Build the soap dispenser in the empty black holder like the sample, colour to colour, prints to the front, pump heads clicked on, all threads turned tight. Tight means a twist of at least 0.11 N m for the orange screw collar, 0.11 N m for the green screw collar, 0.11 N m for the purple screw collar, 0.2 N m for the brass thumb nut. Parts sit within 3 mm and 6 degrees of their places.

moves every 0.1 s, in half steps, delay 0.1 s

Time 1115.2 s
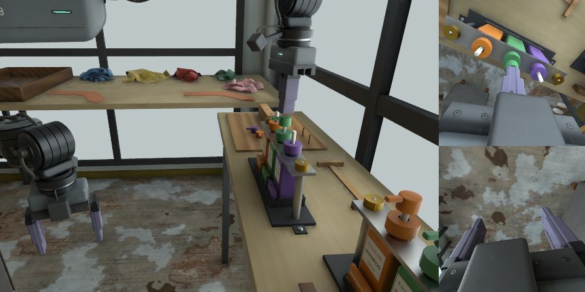C523 R430604366500600500407500463094e352556413 L539544397500600500532500405000e472442392

L500492518500494500537
L499486538500484500500
L497492566500470500500
L496504591500458500500
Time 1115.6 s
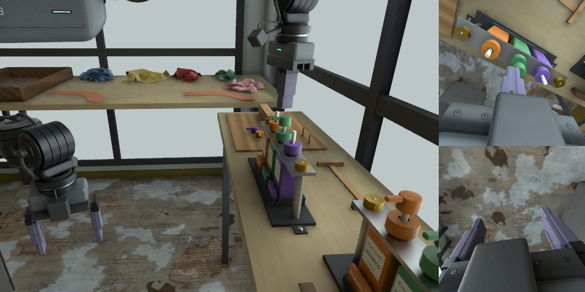C523 R430604366500600500407500463094e352556413 L539542403500600500541500409000e473441393

L496518605500452500500e534494514
L496530609500450500500e547500517
L495544606500452500500e556514519
L495554601502454499500e561526519
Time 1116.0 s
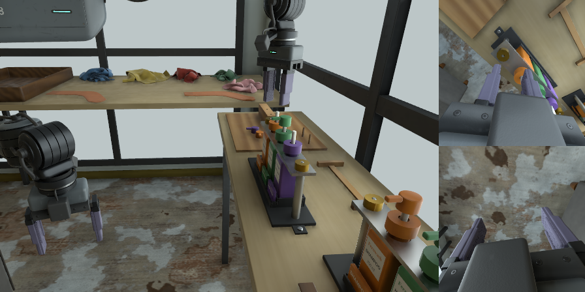C523 R430605366500600500407500463094e352556413 L539547426500600500571500429037e480440396

L497560597502456499500
L496564596500456500500
L496566594500456500500
L497566593500458500500
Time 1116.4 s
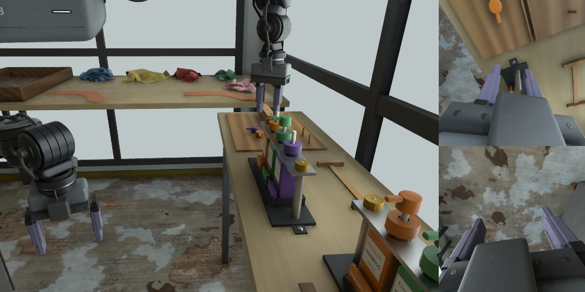C523 R430605366500600500407500463094e352556413 L538561448500600500591500458037e496447402

L497564589500460500500e574542555
L496558582500462500500
L498544564500472500500
L498528541502482499500
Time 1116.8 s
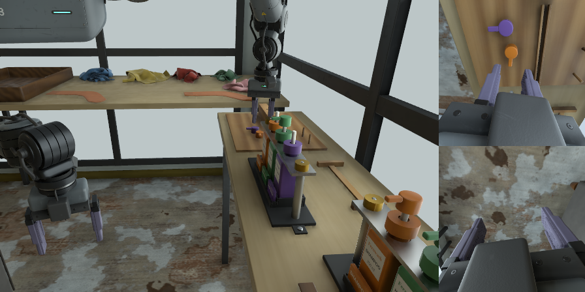C523 R430605366500600500407500463094e352557413 L538574467500600500599500487037e512458413

L498514519
L499504503500498500500
hold
hold
L499518498
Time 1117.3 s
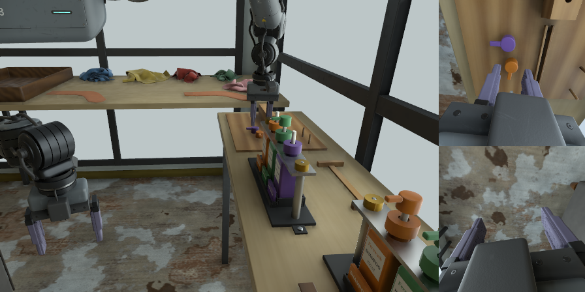C523 R430605366500600500407500463094e352557413 L537577471500600500600500492037e516461417

L498538496
L499544498500498500500
L500540500
L500524500
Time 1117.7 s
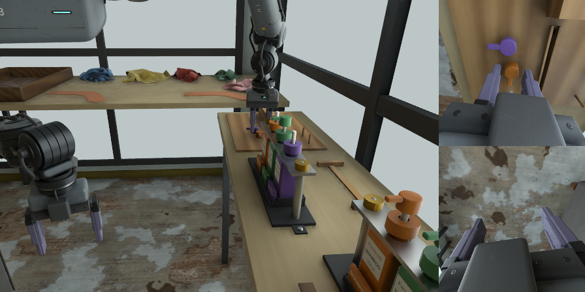C523 R430605366500600500407500463094e352557413 L537584470500600500600500493037e518465418

hold
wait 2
L500500500500500500476
hold
hold
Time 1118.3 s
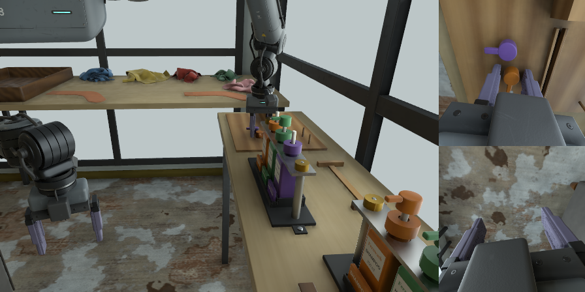C523 R430605366500600500407500463094e352557413 L537587470500600500600500493037e518468418

hold
hold
hold
L501490497500502500500
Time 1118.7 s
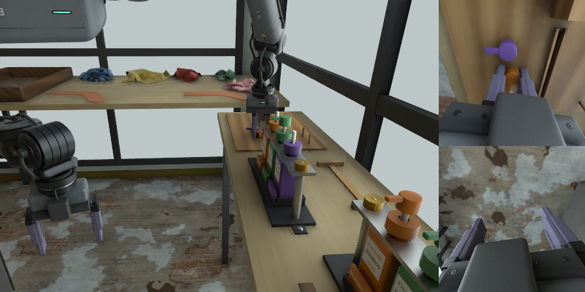C523 R430605366500600500407500463094e352557413 L537587470500600500600500493024e518468418

L501470493500506500500
L501448475500520500500
L502430445500538500500e452448453
L502420423500554500500e436442443
